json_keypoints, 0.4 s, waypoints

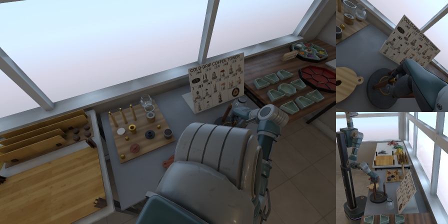R -15 -587 167, 0 0 -100, 73 -68 0, 7, tips 16 30 124, 16 59 126, 7 45 63, -10 43 56, -22 42 51. Base. Head -61 53. Camera 84 -70 804, 29 -53 -80, -88 -48 0
{"arm": {"points": [-14.1, -586.5, 287.5, -24.6, -577.5, 167.5, -4.6, -596.3, 167.5], "thumb": [15.6, 29.8, 124.3], "index": [15.6, 59.2, 125.6], "middle": [6.6, 45.3, 63.1], "ring": [-10.0, 43.4, 55.8], "little": [-21.7, 41.6, 50.7]}, "base": [0.0, 0.0, 0.000], "head": [-1.070, 0.921]}

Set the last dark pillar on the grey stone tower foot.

{"arm": {"points": [-13.5, -586.4, 287.5, -26.3, -575.3, 167.5, -1.5, -598.4, 167.5], "thumb": [9.5, 25.8, 124.3], "index": [21.0, 63.0, 125.8], "middle": [6.6, 45.3, 66.2], "ring": [-9.9, 42.1, 58.7], "little": [-21.7, 40.6, 52.7]}, "base": [0.0, 0.0, 0.001], "head": [-1.069, 0.921]}
